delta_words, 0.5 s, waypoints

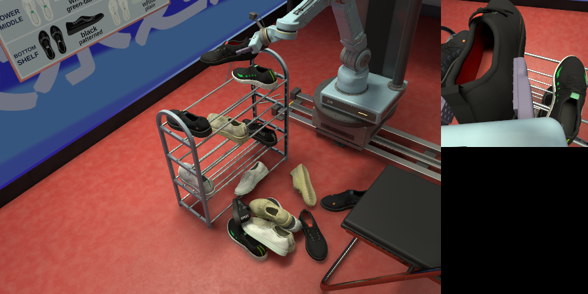R 10 813 1503, -86 41 31, 32 -4 95, 57. Base. Camera 1593, -7 67 74, 99 10 0

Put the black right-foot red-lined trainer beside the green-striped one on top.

R right 79 down 110 near 52 tipaway 5 cw 26 tipleft 9 close 8 B500500500
